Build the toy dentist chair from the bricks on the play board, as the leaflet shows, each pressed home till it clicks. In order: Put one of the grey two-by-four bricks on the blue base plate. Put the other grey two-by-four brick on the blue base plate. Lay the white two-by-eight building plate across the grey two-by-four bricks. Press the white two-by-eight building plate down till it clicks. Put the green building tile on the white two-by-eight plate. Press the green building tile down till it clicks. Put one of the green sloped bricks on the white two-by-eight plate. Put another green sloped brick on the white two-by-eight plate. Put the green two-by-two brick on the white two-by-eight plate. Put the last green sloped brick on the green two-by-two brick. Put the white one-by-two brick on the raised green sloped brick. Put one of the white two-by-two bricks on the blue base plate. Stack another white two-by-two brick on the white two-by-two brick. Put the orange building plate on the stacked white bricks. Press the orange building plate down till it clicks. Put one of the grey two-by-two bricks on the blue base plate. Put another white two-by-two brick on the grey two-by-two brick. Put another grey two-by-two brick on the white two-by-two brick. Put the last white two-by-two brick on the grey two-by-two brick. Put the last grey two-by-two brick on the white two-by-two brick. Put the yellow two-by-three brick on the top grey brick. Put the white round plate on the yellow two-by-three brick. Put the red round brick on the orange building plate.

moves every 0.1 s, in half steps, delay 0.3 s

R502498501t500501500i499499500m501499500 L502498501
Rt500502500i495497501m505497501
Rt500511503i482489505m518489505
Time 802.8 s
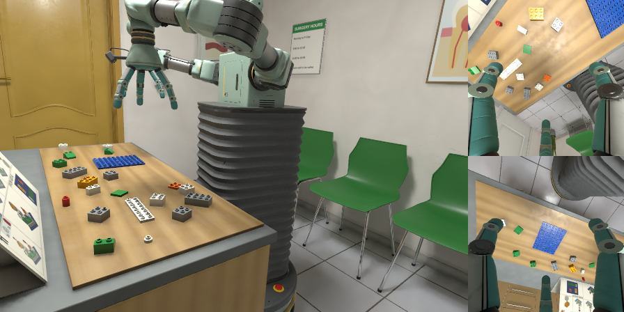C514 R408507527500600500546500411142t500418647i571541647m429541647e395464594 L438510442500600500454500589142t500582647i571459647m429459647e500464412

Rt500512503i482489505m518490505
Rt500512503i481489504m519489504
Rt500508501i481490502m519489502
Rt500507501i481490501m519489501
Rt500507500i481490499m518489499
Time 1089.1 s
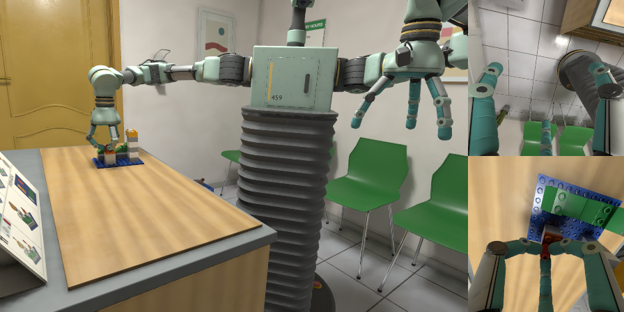C514 R390555486501600499594499533012t500485632i511506632m488506632e413486552 L581510382500600500402500522142t500582647i571459647m429459647e644463411

R502500501
hold
hold
R503496503
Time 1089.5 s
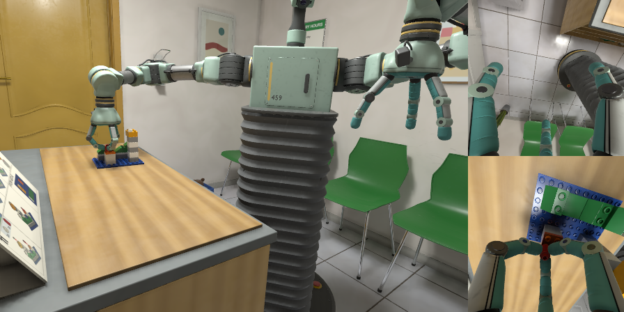C514 R390555486501600499594499533012t500485632i511506632m488506632e413486552 L580510382500600500402500522142t500582647i571459647m429459647e644463411

R503492503
R502492504498500499500
R502494501497500497500t500502499i499500500
R502498501
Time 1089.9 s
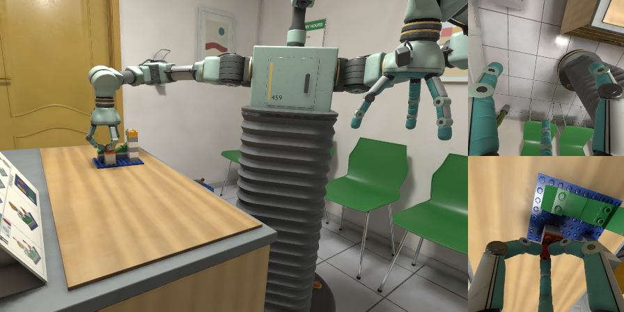C514 R390555486501600499594499533012t500485632i511506632m488506632e413486552 L580510382500600500402500522142t500582647i571459647m429459647e644463411

R502500501
R502502501i498499499
hold
hold
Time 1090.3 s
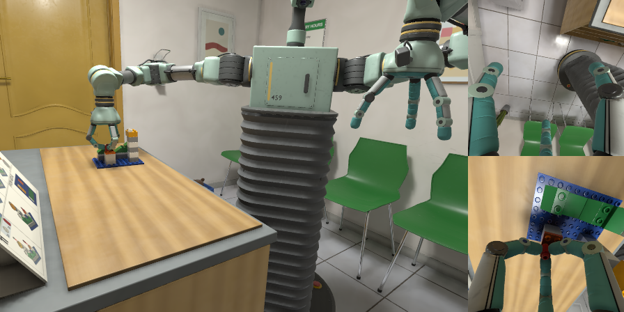C514 R390555486502600498594498533012t500485632i512506633m488506632e414486553 L580510382500600500402500522142t500582647i571459647m429459647e644463411

R503500503i497498499
Rm503498498
R502500504i497498498
hold
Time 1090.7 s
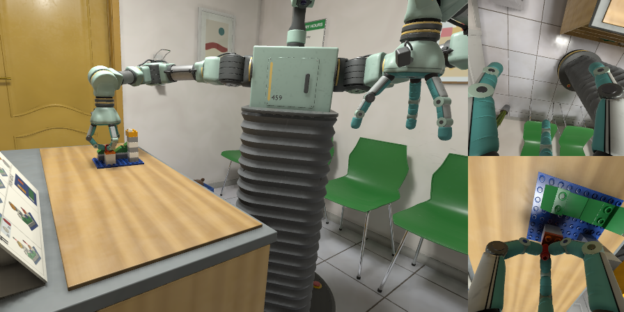C514 R390555486502600498594498533012t500485632i512506632m488506632e414486553 L581510382500600500402500522142t500582647i571459647m429459647e644463411

Rt500503499
R502502501
hold
hold
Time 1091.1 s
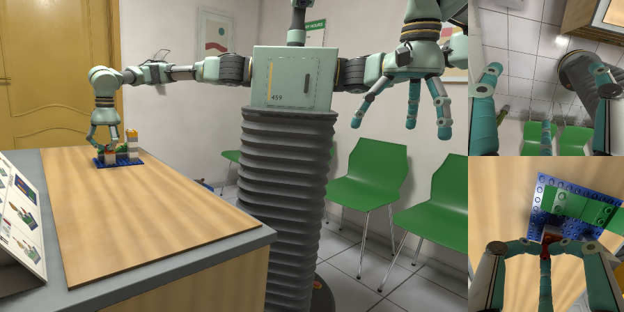C514 R390555486502600498594498533011t500485632i511506632m488506631e414486553 L580510382500600500402500522142t500582647i571459647m429459647e644463411

hold
R502496504
R502492504
hold
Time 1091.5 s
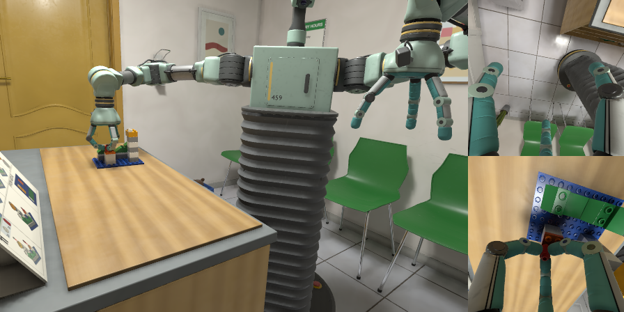C514 R390555486502600498594499533011t500485632i511506631m488506631e414486553 L581510382500600500402500522142t500582647i571459647m429459647e644463411

R502494501t500502499i498499500
R503498500i499499500m502499499
R503500500
R501502498
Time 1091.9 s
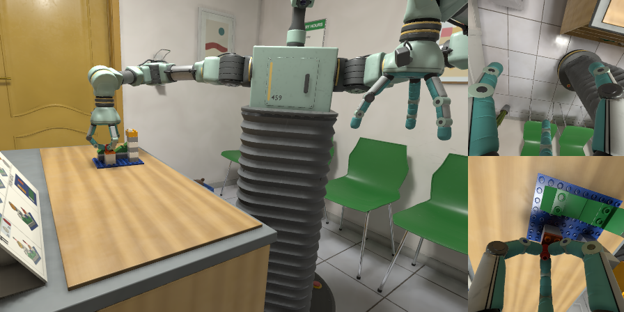C514 R390555486502600498594498533012t500485632i511506632m488506631e414486553 L580510382500600500402500522142t500582647i571459647m429459647e644463411

hold
R503500500
Ri497499499m503498499
R503498503i497499498
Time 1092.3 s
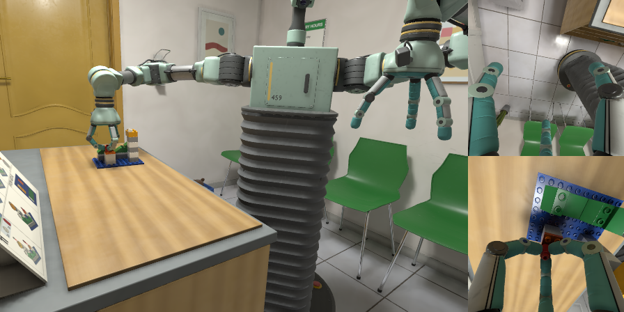C514 R390555486502600498594498533012t500485632i512506633m488507632e414486553 L580510382500600500402500522142t500582647i571459647m429459647e644463411

R502498504t500503498i496498498m503497498
hold
R502500501t500502499i497499499m503498498
Ri498499499m502499499
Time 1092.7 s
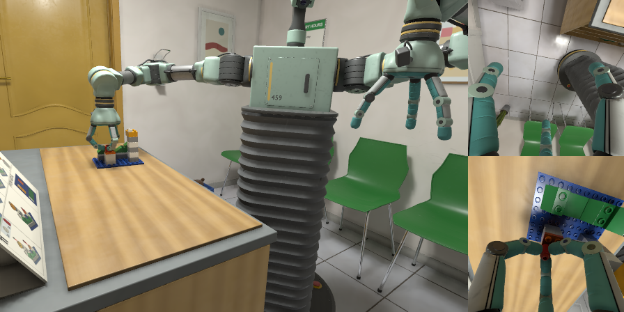C514 R390555486502600498594498533012t500485632i512506632m488507632e413486553 L580510382500600500402500522142t500582647i571459647m429459647e644463411

hold
Rm503498499
Ri497498498m503497498
hold
Rt500503498i495498497m504497497
R502502501t500506496i491496494m508495494
